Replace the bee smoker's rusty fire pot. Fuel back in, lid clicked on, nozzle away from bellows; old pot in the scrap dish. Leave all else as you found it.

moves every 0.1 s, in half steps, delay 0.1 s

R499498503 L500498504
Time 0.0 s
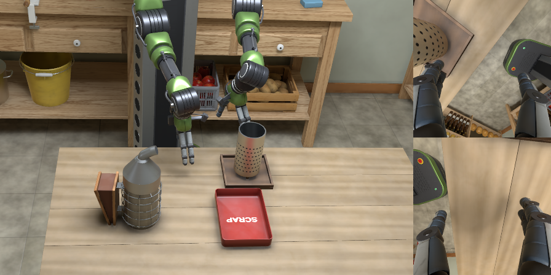C538 R506818648509599495523493403126t500425646i512574647m488574647e474738712 L547807672499600492441505581126t500575645i512426647m488426647e554731747

R505494502498504497500 L504494502497496502500
R511486499498510492500 L508488502493490504500
R521474493494518485500 L516478500485480506500
R531464489491528480500 L523468501479472507500
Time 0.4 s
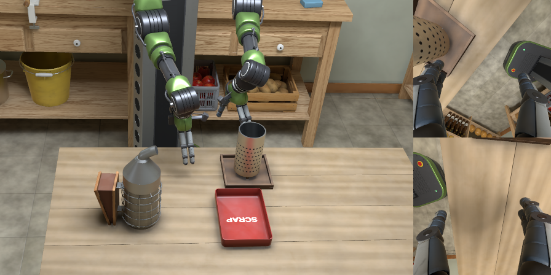C538 R507818648511599494520491402126t500425646i512574647m488574647e473739712 L547806671498599490439506579126t500575645i512426647m488426647e555733748

R539456487490534474500 L531462501474464510500
R543452487488538470500 L535458501472460511500
R542450490488538467500 L535456501470458512500
R541450491488540467500 L534456499470458512500
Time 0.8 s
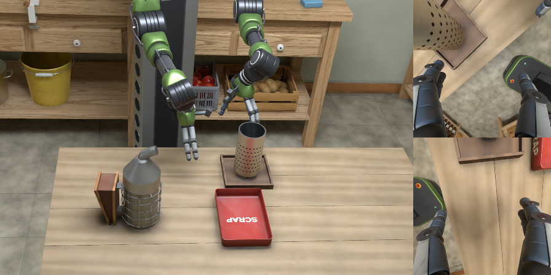C538 R513811645523596485501484401126t500425646i512574647m488574647e471742716 L552801670496597476425513564126t500575645i512426647m488426647e557741757

R540450493488540467500 L533456502470458512500
R537450497488540467500 L532458505470458512500
R535450501488540467500 L533458506470458512500
R534450504487540468500 L533456509470458512500
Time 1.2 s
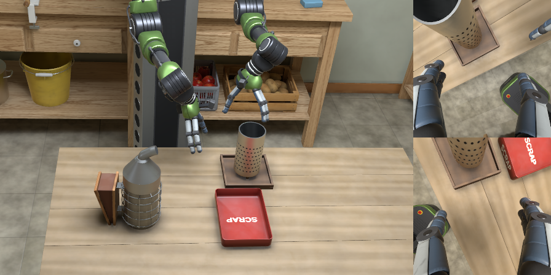C538 R520803643534590473476480405126t500425646i512574647m488574647e468746722 L557794670497592460411516543126t500575645i512426647m488426647e559747768

R533450509487540468500 L532456512470458512500
R532450512487540468500 L531456515470458512500
R528450516487540466500 L531458519468458513500
R527450519487540466500 L531458522468458513500
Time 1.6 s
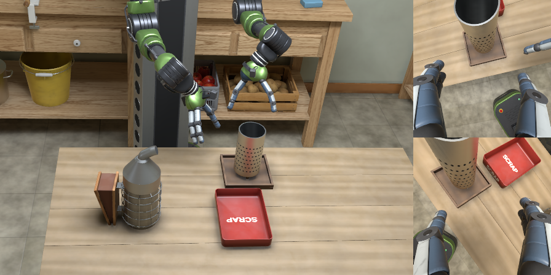C538 R525796644540582460455480413126t500425646i512574647m488574647e464751732 L562788671501585448404515522126t500575645i512426647m488426647e559752780

R524450523488540467500 L530458529468458513500
R524450526487540468500 L530456533469458511500
R521452529487540468500 L530458545469458511500
R519452533486540467500 L527458556469458511500
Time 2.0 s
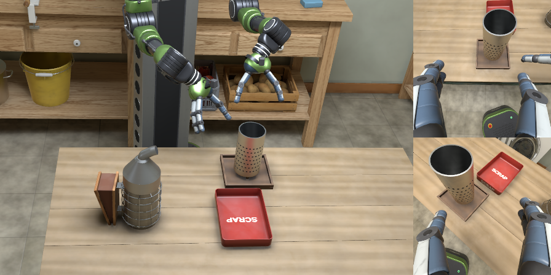C538 R529788647543571444432485428126t500425646i512574647m488574647e461755743 L567780675511575434401509494126t500575645i512426647m488426647e557756792

R517452534487540468500 L523464561474464510500
R514452538487538468500 L518470556479470507500
R513458534489534472500 L512478541485480506500
R510466529491528475500
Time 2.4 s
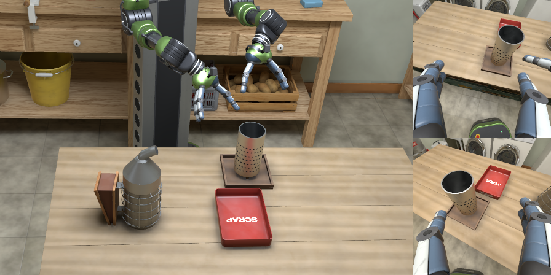C538 R532781651541561432418493443126t500425646i512574647m488574647e457758756 L571775682520567428403502476126t500575645i512426647m488426647e554758807

R506476519493518483500
hold
hold
hold
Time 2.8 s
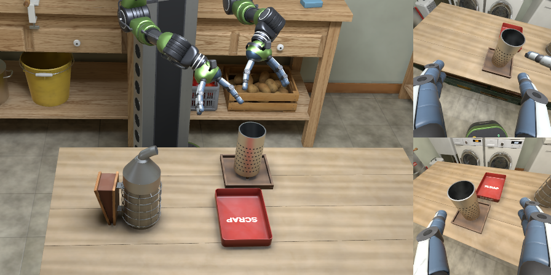C538 R533776654539554425411500454126t500425646i512574647m488574647e454759762 L572774685522564427404500471126t500575645i512426647m488426647e552759811

hold
hold
hold
hold
R498498504 L498498504
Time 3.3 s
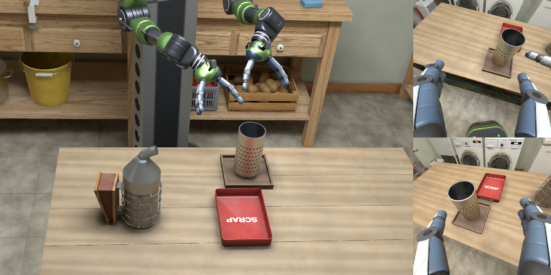C538 R533776654539553424411500454126t500425646i512574647m488574647e454759763 L572774685522564427404500471126t500575645i512426647m488426647e552759811

hold
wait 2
B501499500
B504494497
B511484492
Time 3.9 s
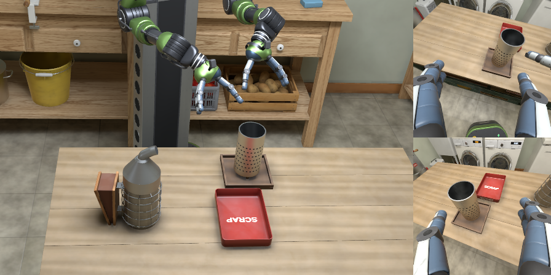C538 R533776654539553424411500454126t500425646i512574647m488574647e453759763 L572774685522564427404500471126t500575645i512426647m488426647e552759812

B519473487
B525464483
L491502489 B530456479
R494504494 B534450476
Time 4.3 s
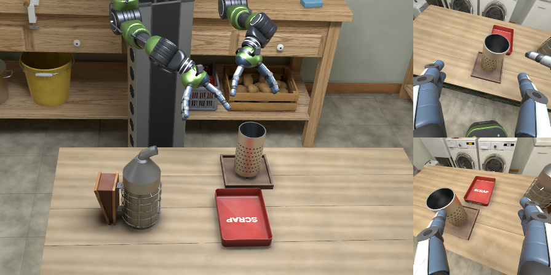C538 R519776640535553423409500458126t500425646i512574647m488574647e446759754 L559774670519564426403500475126t500575645i512426647m488426647e546759799

B536447475
B536447474
B535448475
B532452477
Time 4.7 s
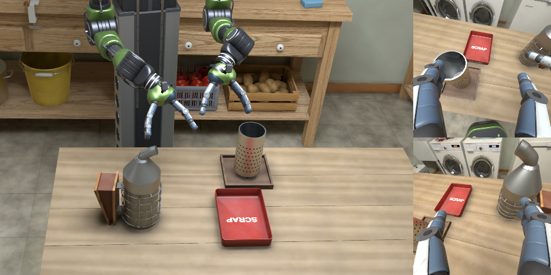C538 R491776615529553421406500465126t500425646i512574647m488574647e428759735 L534774641513565425402500483126t500575645i512426647m488426647e531759772

B528458480
B523466483
B517476488
B510487493
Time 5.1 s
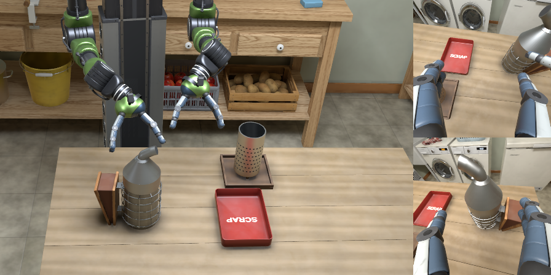C538 R469777598525553419404500470126t500425646i512574647m488574647e412759720 L513774621509565424401500488126t500575645i512426647m488426647e517759752

hold
hold
hold
hold
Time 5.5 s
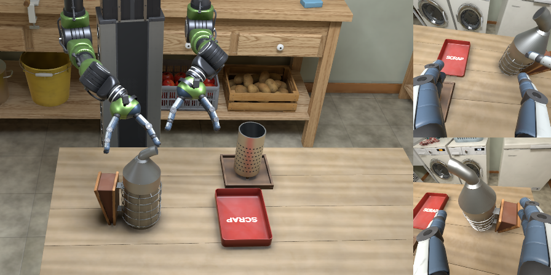C538 R468776597524553419404500471126t500425646i512574647m488574647e409759718 L511774620508564424401500489126t500575645i512426647m488426647e515759748

hold
hold
hold
hold
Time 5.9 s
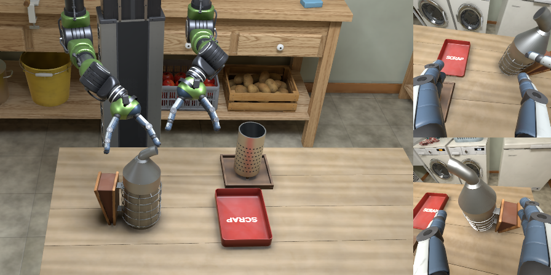C538 R467776596524553419404500471126t500425646i512574647m488574647e409759717 L511774619508564424401500489126t500575645i512426647m488426647e515759747

L501498506
hold
hold
hold
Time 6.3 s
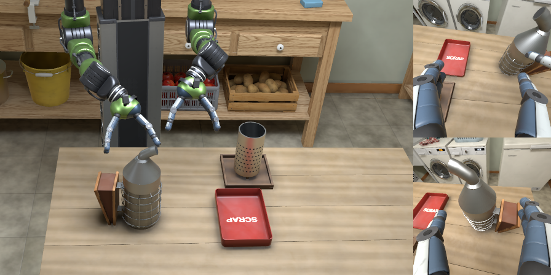C538 R467776596524553419404500471126t500425646i512574647m488574647e409759717 L511774620508564424401500489126t500575645i512426647m488426647e515759747

hold
R504510500
R511520499
R517528497
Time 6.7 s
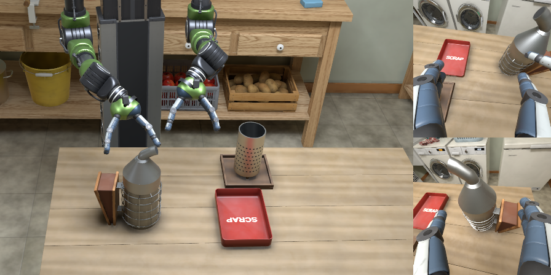C538 R467776596524553419404500471126t500425646i512574647m488574647e409759717 L511774619508564424401500489126t500575645i512426647m488426647e515759747

R516528496
R512520498
R506512499
hold
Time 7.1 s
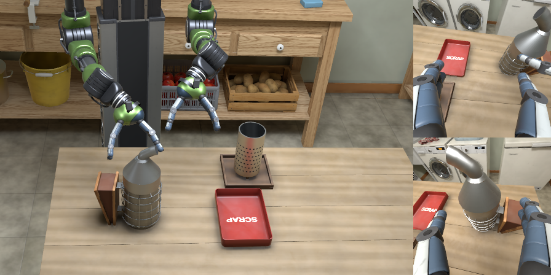C538 R470781595524553419404500471126t500425646i512574647m488574647e409759716 L511774619508564424401500489126t500575645i512426647m488426647e515759747

hold
hold
R507508487t500504500i500496500m500496500
R514518467t500505500i500495500m500495500
R524532445
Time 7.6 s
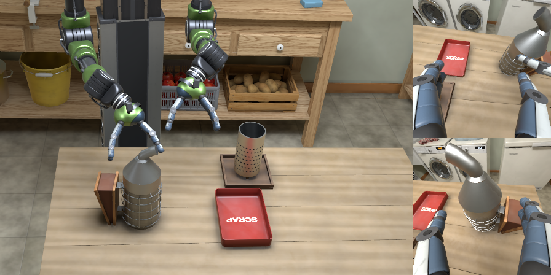C538 R470782595524553419404500471126t500425646i512574647m488574647e410759716 L511774619508564424401500489126t500575645i512426647m488426647e515759747

R528542431t500504500i500496500m500496500
R526542432t500504500i500496500m500496500
R519536444t500504500i500496500m500496500
R510522465t500504500i500496500m500496500
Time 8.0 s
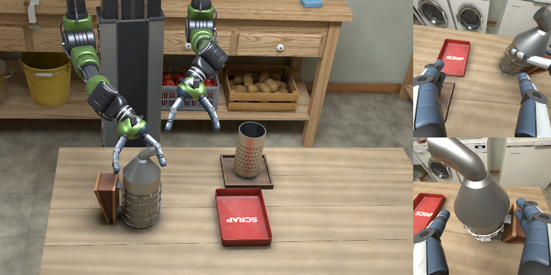C538 R474787586524553419404500471119t500431646i512567647m488567647e413757706 L511774619508564424401500489126t500575645i512426647m488426647e515759747

Rt500504500i500496500m500496500
Rt500504500i500496500m500496500
Rt500504500i500496500m500496500
Rt500499500i500496500m500496500 L498498504504496502500
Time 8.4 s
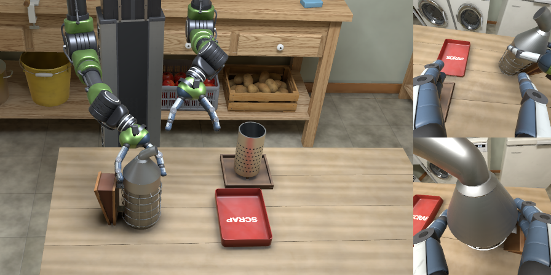C538 R476791580524553419404500471108t500436646i512562647m488562647e415756702 L511774619508564424401500489126t500575645i512426647m488426647e515759747

Ri500501500m500496500 L496498505509492504500
R501498502t500510502i500494501m500494501 L494496506518486508500
Rt500523502i500485502m500485502 L492494509525482511500
R501492502t500533500i500476501m500477501 L493492511528478514500
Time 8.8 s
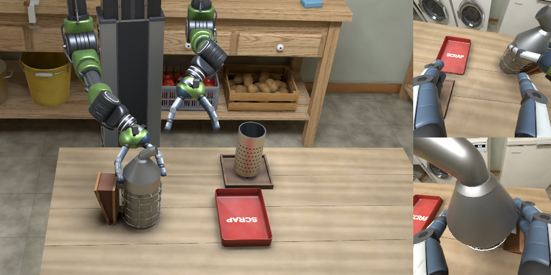C538 R475791580524553419404500471106t500437646i512560647m488559647e415756702 L511774620510568427401499486126t500575645i512426647m488426647e515759746

R499484503t500530500m500476501 L491492512531476515500
R498468501i500475501m500474501 L491494512534474515500
R498450501499500498500 L490492510534474515500
R499436503 L491492512534474515500
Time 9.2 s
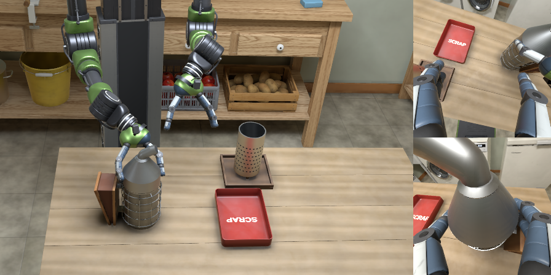C538 R476789580524553419404500471101t500441646i512559647m488559647e415756702 L509773622512580441404494473126t500575645i512426647m488426647e515758741

R499424503 L490492510531476515500
R499424503 L492494509525480511500
R499434503 L495496507518486508500
R499456503 L497498506512492505500
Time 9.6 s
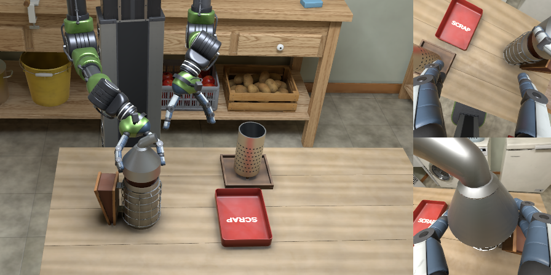C538 R476780580525553419404500471101t500441646i512559647m488559647e415756701 L508773623512589455408493460126t500575645i512426647m488426647e515758734

hold
hold
hold
hold
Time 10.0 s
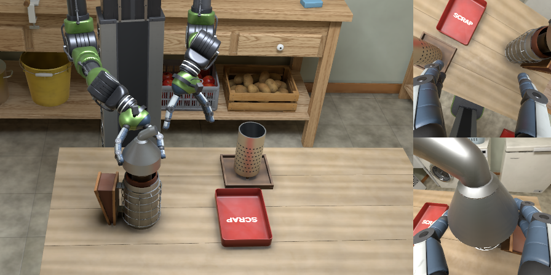C538 R476773580524553419404500471101t500441646i512559647m488559647e415756701 L508773624512592462411493456126t500575645i512426647m488426647e515757732

hold
R485498494 L488500484504496502500t500491500i500509500m500509500
R464498486 L475502464507492505500t500488500i500512500m500512500
R436500472 L453504433516488507500t500489500i500511500m500511500
R413502460 L435506410521484509500t500489499i500511499m500511499
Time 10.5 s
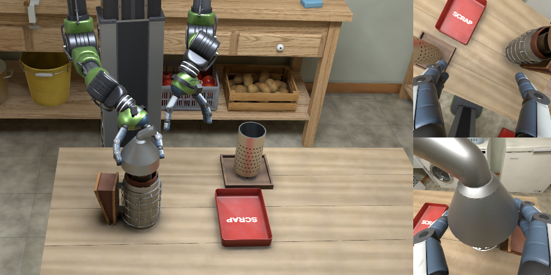C538 R474773579524553419404500471101t500441646i512559647m488559647e415756700 L506773622511592464412493454117t500568646i512434647m488434647e515757730

R396504451 L423506392525482511500t500489500i500511500m500511500
R387504447 L419506385526480513500t500489500i500511500m500511500
R383502447 L415506383527478515500t500488500i500512500m500512500
R381502448 L416506384527478515500t500489500i500512500m500512500
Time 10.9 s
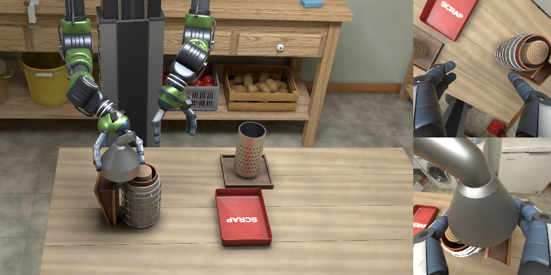C538 R459774572525553419404500471101t500441646i512559647m488559647e412755697 L496775606509597477417495445091t500555646i512447647m488447647e512751710

R384500449 L417504386526478513500t500489500i500512500m500512500
R392502451 L423504392523480512500t500498500i500501500m500501500
R411502461 L437502409520482511500t500492500i500506500m500506500
R433500471 L452502431515486510500t500497500i500503500m500503500
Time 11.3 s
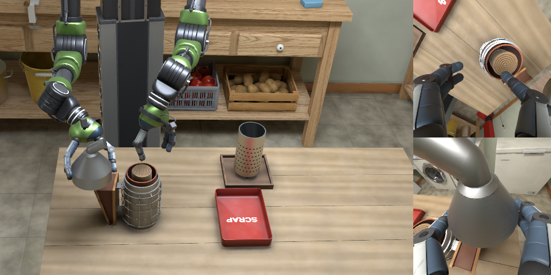C538 R441775563525553419404501471101t500441646i512559647m488559647e408754690 L483776588504600493424498435067t500543646i512459647m488459647e506736688

R462498485 L471500461t500495500i500505500m500505500
R481496495 Lt500495499i500504499m500504499
L498498497t500485497i500511498m500511498
Lt500496500i500503500m500503500
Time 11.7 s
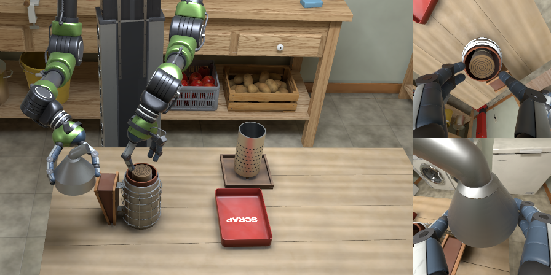C538 R432775559525553419404501471101t500441646i512559647m488559647e406752686 L476777579500600500428500430059t500538646i512462647m488462647e503725677

L502498503500500500500t500503501i500499501m500499501
hold
L501498502
hold
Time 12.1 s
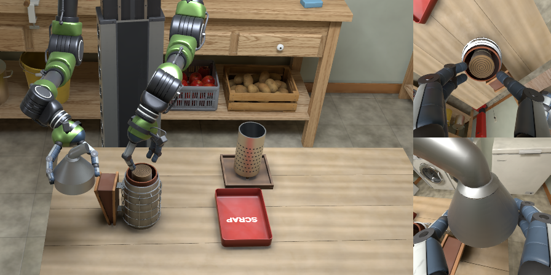C538 R432775559525553419404500471101t500441646i512559647m488559647e406752686 L476777579500600500428500430053t500536646i512465647m488465647e503725677

hold
R505496504
hold
hold
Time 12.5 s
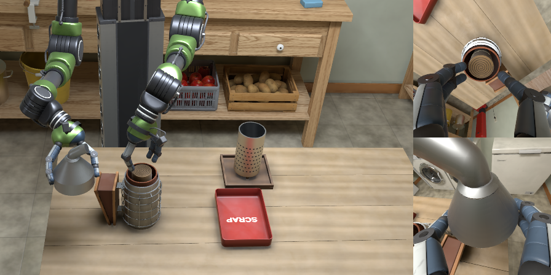C538 R432775559524553419404500471101t500441646i512559647m488559647e406752686 L476777579500600500428500430056t500537646i512464647m488464647e503725677

hold
hold
L503512505
L501526506
L502536508
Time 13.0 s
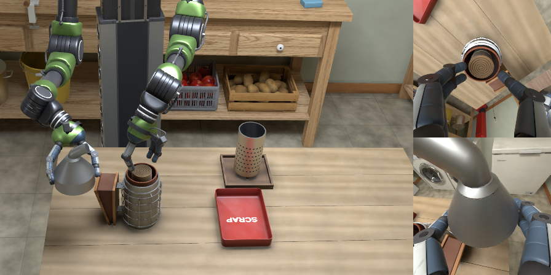C538 R432775559524553419404500471101t500441646i512559647m488559647e406752686 L476777579500600500428500430056t500537646i512464647m488464647e503725677

L501536506
L501532506
L502526503
L503518505
